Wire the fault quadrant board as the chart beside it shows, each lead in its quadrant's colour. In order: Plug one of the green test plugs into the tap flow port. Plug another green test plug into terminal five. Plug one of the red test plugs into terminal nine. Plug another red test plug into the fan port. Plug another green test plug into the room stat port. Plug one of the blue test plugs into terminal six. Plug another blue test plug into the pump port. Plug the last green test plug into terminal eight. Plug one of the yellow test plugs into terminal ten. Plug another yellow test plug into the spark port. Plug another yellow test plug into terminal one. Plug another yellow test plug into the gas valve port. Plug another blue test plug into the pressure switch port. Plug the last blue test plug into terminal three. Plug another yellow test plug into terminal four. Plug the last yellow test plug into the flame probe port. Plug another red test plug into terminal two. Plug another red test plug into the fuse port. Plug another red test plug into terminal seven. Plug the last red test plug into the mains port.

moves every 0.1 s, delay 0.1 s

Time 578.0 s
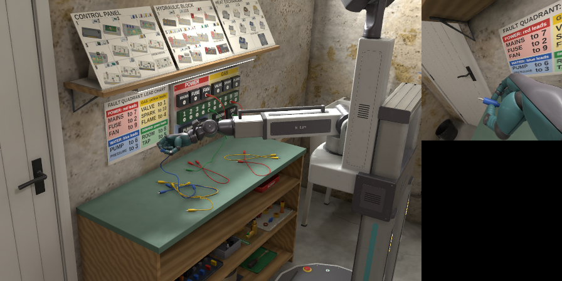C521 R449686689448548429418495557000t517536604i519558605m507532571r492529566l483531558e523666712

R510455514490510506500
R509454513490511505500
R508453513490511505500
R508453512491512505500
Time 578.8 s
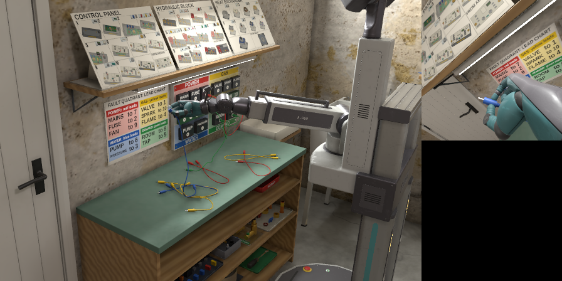C521 R456645699422523441440503580000t517536604i519558605m507532570r492529564l483531557e537642709

R504452508495513504500
R504450508495514504500
R504450507496514504500
R503451506497513504500
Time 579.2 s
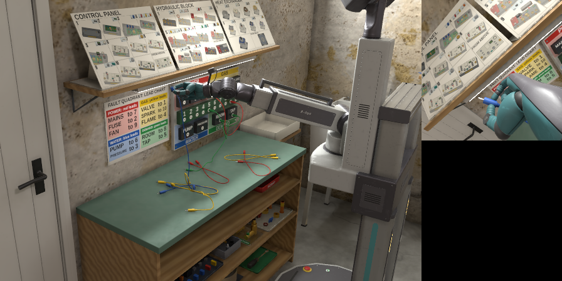C521 R458624703411515456456506590000t517536604i519558605m507532570r492529564l483531557e539627704

R501450505498513503500
R500450504499513503500
R500450503500513503500
R499451501502513503500
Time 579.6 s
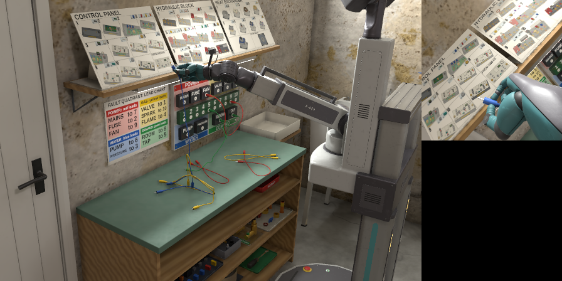C521 R459602705404510473474506596000t517536604i519558605m507532570r492529564l483531557e537611697

R498452500503513503500
R496457499503512503500
R496466498503509503500
R497481499502506502500
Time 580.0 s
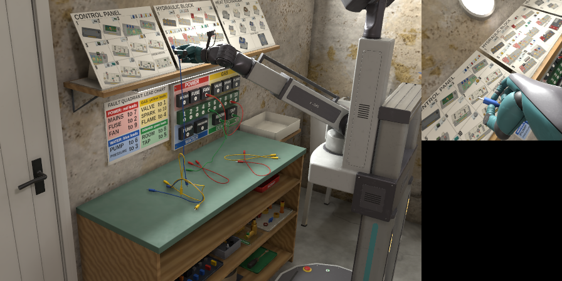C521 R458583705401507490491502600000t517536604i519558605m507532570r492529564l483531557e533596689

hold
hold
R499500502
hold
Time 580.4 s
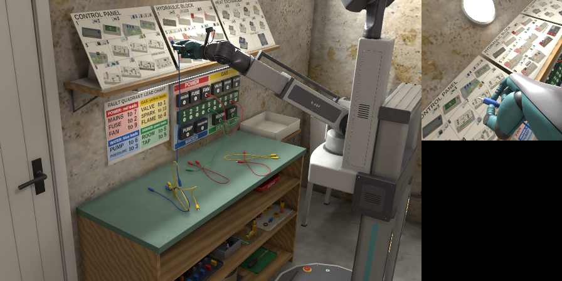C521 R458580704400506494494500600000t517536604i519558605m507532570r492529564l483531557e531593686

hold
R499501502
hold
hold
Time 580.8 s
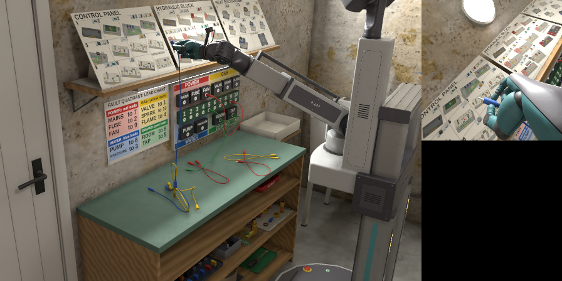C521 R457580704400506494494500600000t517536604i519558605m507532570r492529564l483531557e530593686

R499500503
hold
hold
hold
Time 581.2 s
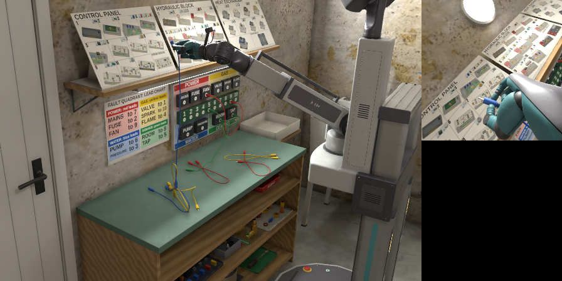C521 R457580705400506494494500600000t517536604i519558605m507532570r492529564l483531557e530593686

hold
hold
hold
hold
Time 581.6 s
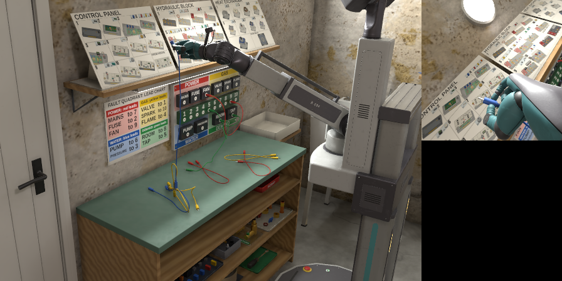C521 R457580705400506494494500600000t517536604i519558605m507532570r492529564l483531557e530593686

hold
hold
hold
hold
R500487504
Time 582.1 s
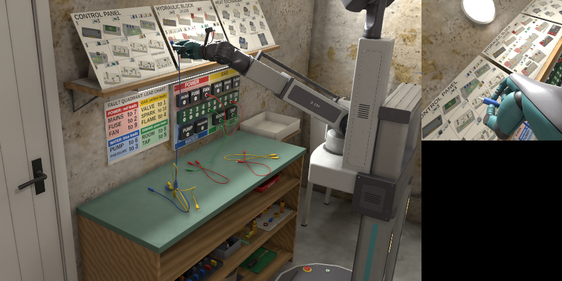C521 R457580705400506494494500600000t517536604i519558605m507532570r492529564l483531557e530593686

R501474506
R501466508
R501463509
R501462509
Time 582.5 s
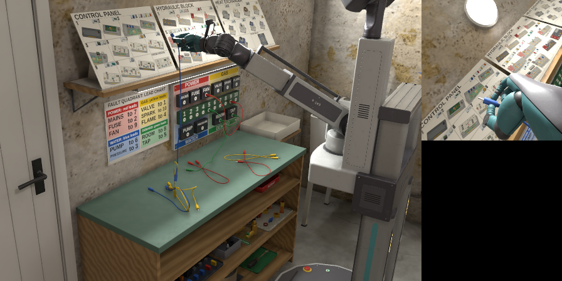C521 R458571706400506494494500600000t517536604i519558605m507532570r492529564l483531557e530585687

R501462509
R501462509
R501463509t501505497i502493496
R501465509
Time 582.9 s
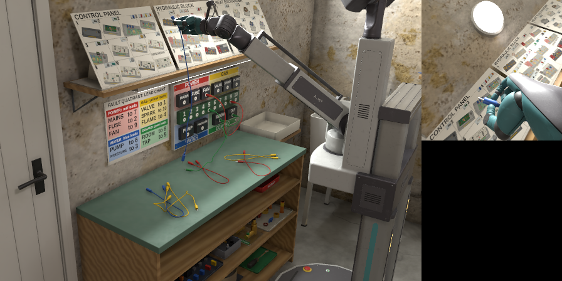C521 R458555709400506494494500600000t517536604i519558605m507532570r492529564l483531557e530571690

R501470508
R501481505t501504498
R500494503i500494496m500500501l500500502
Rt501502499i500495497m500501503r499501501l500500503
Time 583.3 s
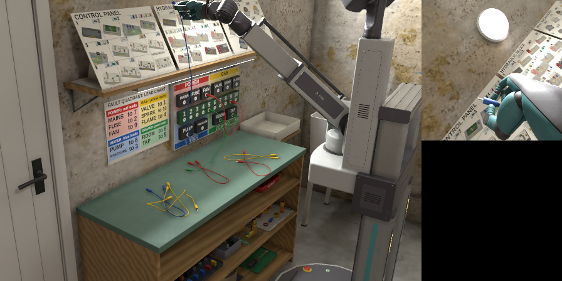C521 R459543711400506494494500600000t517536604i520559605m507532570r492529564l483531557e529560691

Rm500501505r499501502l501500505
Rm500501505r499501503
Rt500503498r500500502l501501504
hold
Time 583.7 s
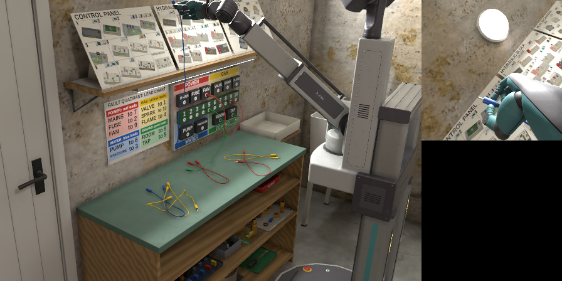C521 R459543711400506494494500600000t518536604i519559605m507533575r492530568l483530560e529560691

hold
Rm500500502
hold
hold
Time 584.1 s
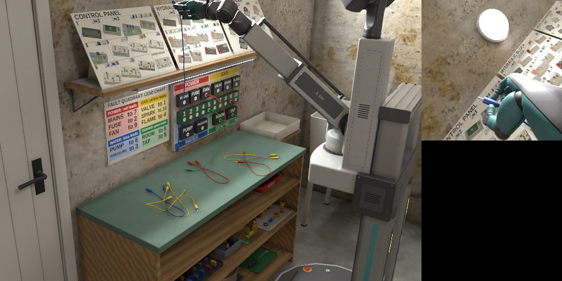C521 R459543711400506494494500600000t518536604i519559605m507533577r492530569l483531562e529560691

hold
hold
hold
hold
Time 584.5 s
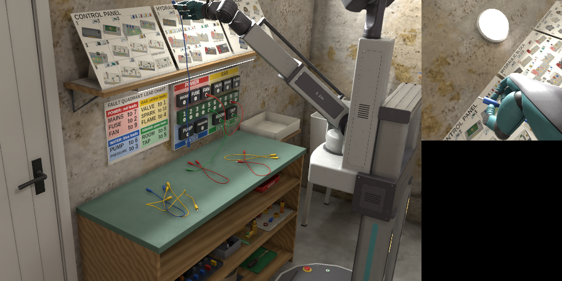C521 R459543711400506494494500600000t518536604i519559605m507533578r492530569l483531562e529560691

hold
hold
hold
hold
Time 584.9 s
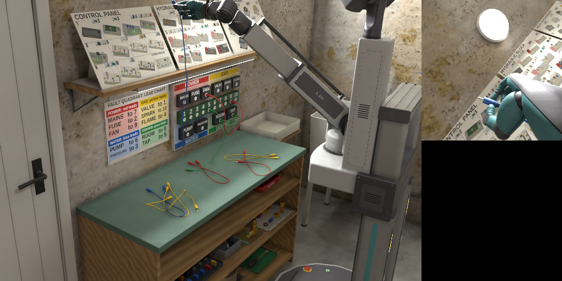C521 R459543711400506494494500600000t518536604i519559605m507533578r492530569l483531562e529560691

hold
hold
hold
hold
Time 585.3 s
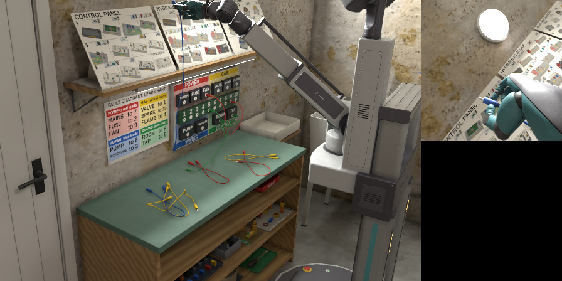C521 R459543711400506494494500600000t518536604i519559605m507533578r492530569l483531562e529560691

hold
hold
hold
hold
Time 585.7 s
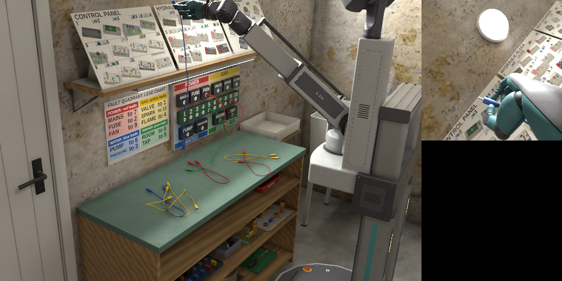C521 R459543711400506494494500600000t518536604i519559605m507533578r492530569l483531562e529560691

hold
hold
hold
hold
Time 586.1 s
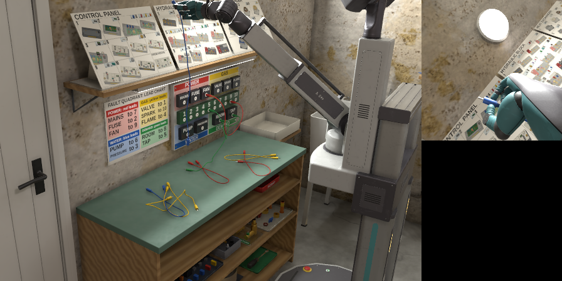C521 R459543711400506494494500600000t518536604i519559605m507533578r492530569l483531562e529560691

hold
hold
hold
hold
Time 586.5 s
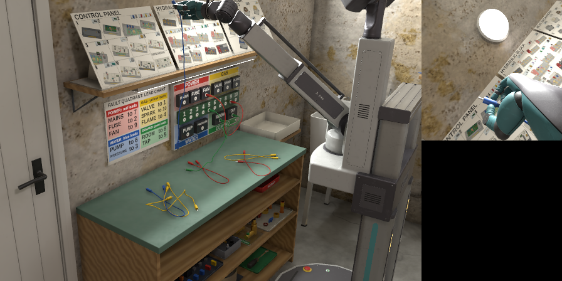C521 R459543711400506494494500600000t518536604i519559605m507533578r492530569l483531562e529560691

hold
hold
hold
hold
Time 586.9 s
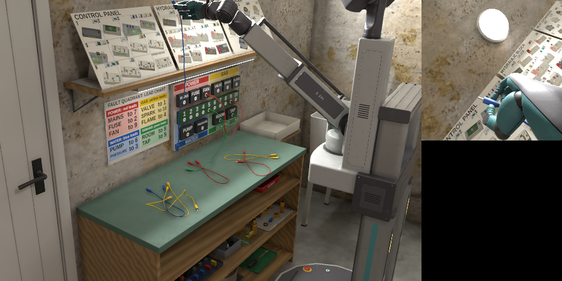C521 R459543711400506494494500600000t518536604i519559605m507533578r492530569l483531562e529560691

hold
hold
hold
hold
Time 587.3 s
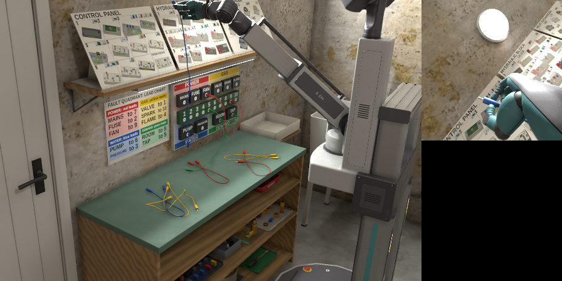C521 R459543711400506494494500600000t518536604i519559605m507533578r492530569l483531562e529560691

hold
hold
hold
hold
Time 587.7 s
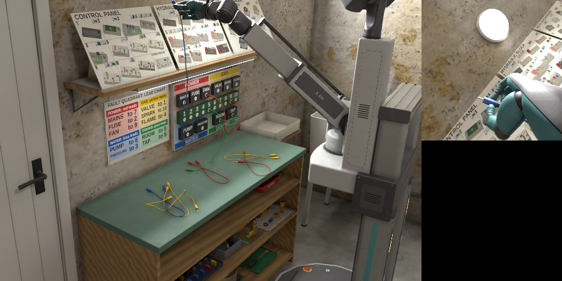C521 R459543711400506494494500600000t518536604i519559605m507533578r492530569l483531562e529560691

hold
hold
hold
hold
